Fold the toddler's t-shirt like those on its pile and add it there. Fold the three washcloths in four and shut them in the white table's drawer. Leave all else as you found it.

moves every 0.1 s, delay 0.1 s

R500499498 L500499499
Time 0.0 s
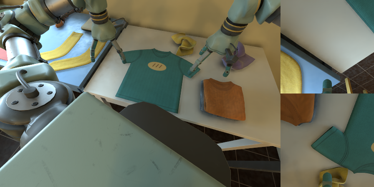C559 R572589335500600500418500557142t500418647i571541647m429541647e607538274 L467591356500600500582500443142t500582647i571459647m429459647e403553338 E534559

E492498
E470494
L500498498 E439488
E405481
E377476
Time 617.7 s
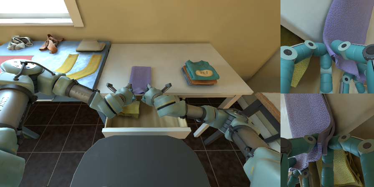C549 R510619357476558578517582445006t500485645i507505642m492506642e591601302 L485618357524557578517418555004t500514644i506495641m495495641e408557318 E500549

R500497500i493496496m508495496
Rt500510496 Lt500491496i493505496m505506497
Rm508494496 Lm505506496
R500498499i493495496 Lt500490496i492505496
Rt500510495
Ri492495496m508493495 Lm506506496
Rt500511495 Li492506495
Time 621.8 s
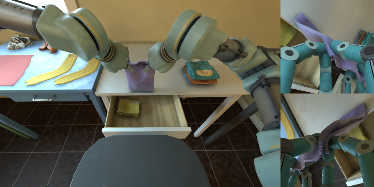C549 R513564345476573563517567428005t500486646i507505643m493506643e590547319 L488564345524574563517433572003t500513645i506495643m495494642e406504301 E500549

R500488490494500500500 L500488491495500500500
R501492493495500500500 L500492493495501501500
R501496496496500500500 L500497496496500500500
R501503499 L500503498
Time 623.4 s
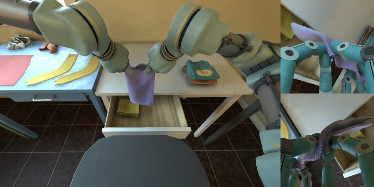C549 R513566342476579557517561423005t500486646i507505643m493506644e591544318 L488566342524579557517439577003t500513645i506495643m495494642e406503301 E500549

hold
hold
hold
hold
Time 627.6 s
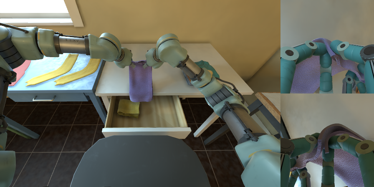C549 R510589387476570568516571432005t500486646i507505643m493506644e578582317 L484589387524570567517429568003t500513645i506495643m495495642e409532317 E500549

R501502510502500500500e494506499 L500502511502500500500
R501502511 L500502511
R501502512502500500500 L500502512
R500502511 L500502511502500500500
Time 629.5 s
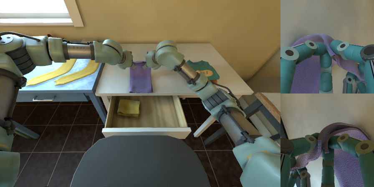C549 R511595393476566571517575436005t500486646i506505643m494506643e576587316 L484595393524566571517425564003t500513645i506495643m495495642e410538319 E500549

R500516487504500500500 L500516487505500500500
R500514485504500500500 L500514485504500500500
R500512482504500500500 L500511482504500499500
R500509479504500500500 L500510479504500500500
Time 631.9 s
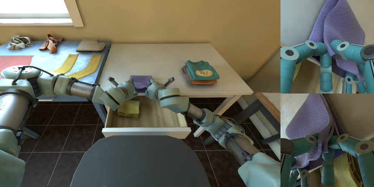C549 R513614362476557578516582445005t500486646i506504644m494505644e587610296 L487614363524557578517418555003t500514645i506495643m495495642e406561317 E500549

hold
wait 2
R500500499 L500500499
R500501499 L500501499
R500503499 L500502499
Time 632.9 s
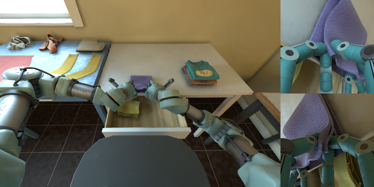C549 R513616362476557578516582445005t500486646i506504644m494505644e587612295 L487616362524557578517418555003t500514645i506495643m495495642e406562317 E500549

R500501492 L500501492
R500500490 L500500490
R500500489 L500499489e502499501
R500500490 L500500490
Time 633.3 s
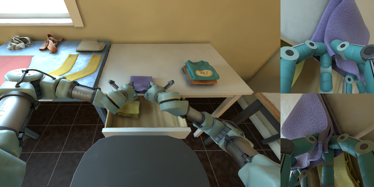C549 R513617361476557579516582445005t500486646i506504644m494505644e587613293 L487617361524557578517418555003t500514645i506495643m495495642e406564317 E500549

R500500491 L500499491
R500499493 L500499493
R500499495 L500499494
hold
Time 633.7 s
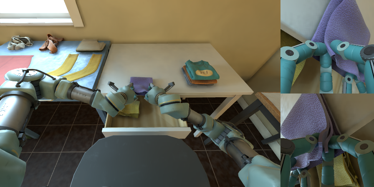C549 R516617356476557579516582445005t500486646i506504644m494505644e590613291 L490617356525557578518418555003t500514645i506495643m495495642e409563316 E500549

R500499498
hold
hold
R500497499t500512494i492494494m508493494 L500497499t500491496i493505496m505505497
R500495499t500505497i499498498m501498498 L500495499t500497498i500501499m498501500
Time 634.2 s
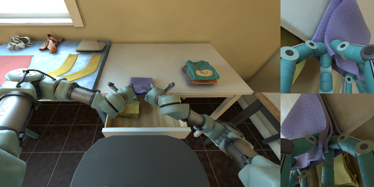C549 R516617356476557579516582445005t500486646i506504644m494505644e590614291 L490617356524557578517418555003t500514645i506495643m495495642e409564316 E500549

R500493499t500495500i509505502m491504502 L500493499t500506501i510495503m489496504
R500493499t500493500i512506503m488505503 L500493499t500508501i513494503m486494504
R500494499t500492500i514507503m487505503 L500494499t500508502i513493504m486494504
R500495499i508504502 Lt500504501i508496502m492496502
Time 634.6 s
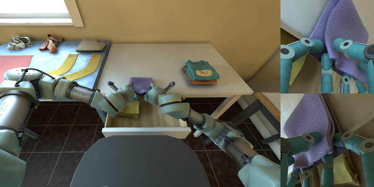C549 R516615356476557578516582445020t500480646i514509646m486509646e589613291 L490615356525557578518418555020t500520646i515491645m485491646e409563316 E500549

Rt500499501i503501501m497501501 L500497499i505497502m497499501
Rt500501500
Rt500501500
hold
hold
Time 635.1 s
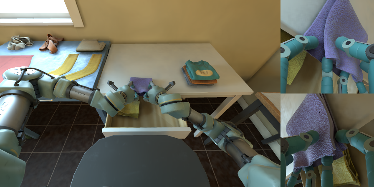C549 R516615356476557579516582445029t500478646i519511647m481511647e589613292 L490614356525557578517418555029t500522647i520488647m481489647e409562316 E500549

R500499497 L500499497
R501499495 L500499495i501500500
R501499492 L499499491
R501499489 L499499489
R502499486 L498499486i499500500
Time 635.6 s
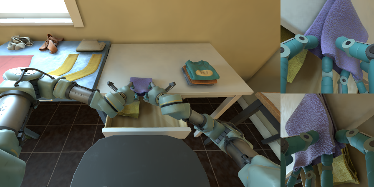C549 R516615354476557579516582445029t500478646i519511647m481511647e589613291 L490615354525557578517418555030t500522647i521489647m481489647e409562316 E500549

R503499485 L498499485
R503498484 L496498484
R504497484 L496497484i499500500
R505496485 L495497486
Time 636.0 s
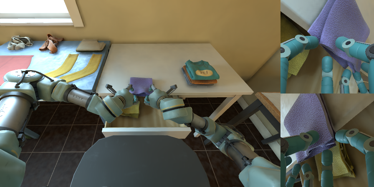C549 R517615349476557578516582445029t500478646i519511647m481511647e590615289 L489614349525557578517418555029t500522647i520489647m481489647e408564315 E500549

R505496488 L495496487
R504496490 L496497490
R503497493 L497497492
R502498495
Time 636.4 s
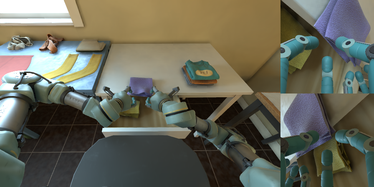C549 R518614345476557579516582445029t500478646i519511647m481511647e591616287 L487614346525557578517418555029t500522647i520489647m481489647e407565315 E500549

hold
hold
hold
B499500500
B491500500
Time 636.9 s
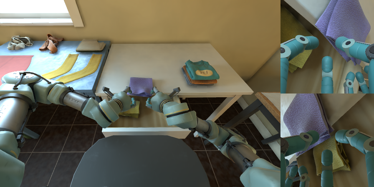C549 R519614345476557578516582445029t500478646i519511647m481511647e592616287 L487614345525557578517418555029t500522647i520489647m481489647e406565314 E500549

B476500500
B460500501
B450500501
B448500501
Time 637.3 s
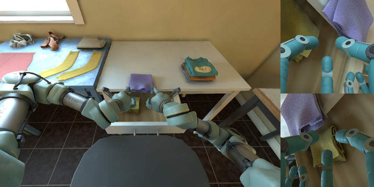C550 R517616339477557578516582445029t500478646i519511647m481511647e589618283 L485616340525558578518418555029t500522647i520489647m481489647e404567311 E500549

B453500501
B466500501
B483500500
hold
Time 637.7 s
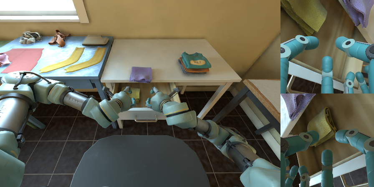C549 R519617343477557579516582446029t500478646i519511647m481511647e591620287 L487617344525557578518418554029t500522647i519489647m481489647e407569316 E500549

hold
hold
hold
hold
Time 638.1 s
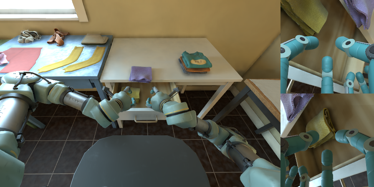C549 R516616345476558578516582445029t500478646i519511647m481511647e589618286 L484616345524558578517418555029t500522647i519489647m481489647e404567313 E500549

hold
hold
hold
hold
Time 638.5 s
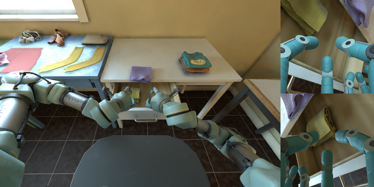C549 R516616344477557579516582445029t500478646i519511647m481511647e588618286 L484615344525557578518418554029t500522647i519489647m481489647e404567314 E500549

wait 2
R499499501500501500500t500494501i505503500m495503500 L498497499t500501500
R497499504501502500500t500486501i512507500m488507500 L496496500500499500500
R495500509501503500500t500478500i519511500m481511500 L492495501
R493500512502504500500t500481500i517510500m483510500 L489493501499498500500
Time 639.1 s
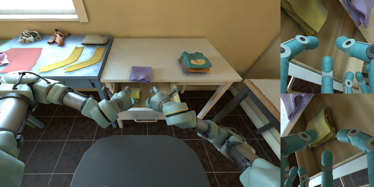C549 R516616345477557579516582445039t500472647i523513647m477513647e588618287 L484615345524557578517418555029t500523647i519489647m481489647e403567314 E500549

R491501516502505500500t500488499 L485492501499498500500
R490501518503506500500 L483490501499498500500
R489501520503506500500 L482490501499497500500
R489501521503506501500 L482490501
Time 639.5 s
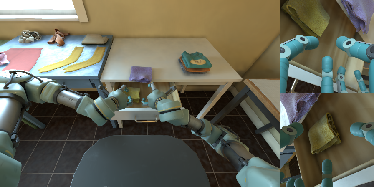C549 R513617351481555581513583446076t500454647i540523647m461523647e583619289 L479613346522558578516419556030t500523647i519489647m481489647e399564312 E500549

R489501521503506501500 L482490502499497501500
R489501521503506501500 L482490502499497501500
R489501520503506500500 L482490502
R490501520503507500500 L482490502499497500500
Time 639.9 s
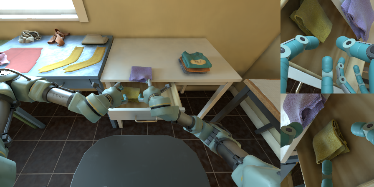C549 R509618358487552584508585448077t500453646i540523647m460523647e577619292 L473610347520559578515419557030t500523647i519489647m481489647e394560309 E500549

R490501519503507500500 L483489502499497500500
R491501519503507501500 L484489502499497500500
R492501518503506501500 L485489501499498500500
R493501517502506501500 L485489502499498500500
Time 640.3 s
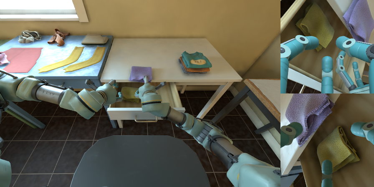C549 R506618366494550587504587450077t500453646i540523647m460523647e570618295 L467607348517560578513420559030t500523647i519489647m481489647e389557306 E500549

R494501516502505500500 L485489502499498501500
R495501515502504500500 L486489502499498501500
R496501514502503500500 L487489501
R497501514 L488488501499499500500
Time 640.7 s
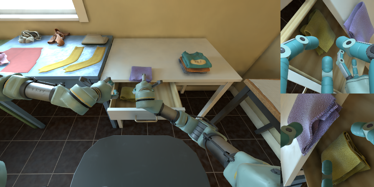C549 R504619372499548588501588452077t500453646i540523647m460523647e565617297 L461604349515561578512421560030t500523647i519489647m481489647e384553302 E500549

R498501513 L489488501
R498501512 L489487502
R499501511 L490487502499500500500
R498501511 L490487502
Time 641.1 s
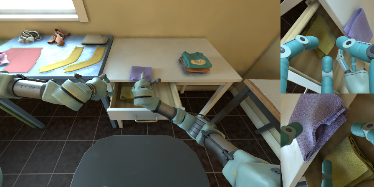C549 R503620377501547589500589453077t500453646i540523647m460523647e564615300 L457601349514562577511422561030t500523647i519489647m481489647e380550298 E500549

R499501511 L491487501
R498501511 L491487501499500501500
R499501510 L491487501
R499501510 L491487501
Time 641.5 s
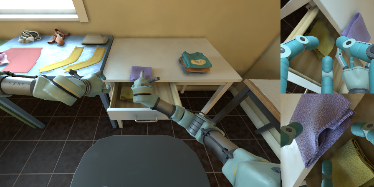C549 R502621381501547588500588453077t500453646i540523647m460523647e563613301 L453597350514563576511422562030t500523647i519489647m481489647e377547294 E500549

R499501510 L491488501499500500500
R499500509 L492489501
R499500507 L494491500
R500499504 L496493500
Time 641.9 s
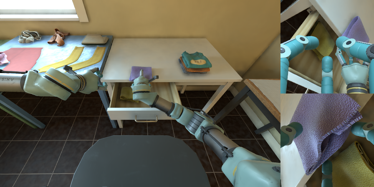C549 R501622385501547588500588453077t500453646i540523647m460523647e562611303 L450593351514564576512423563030t500523647i519489647m481489647e374544291 E500549

R500499502
hold
hold
L500498499
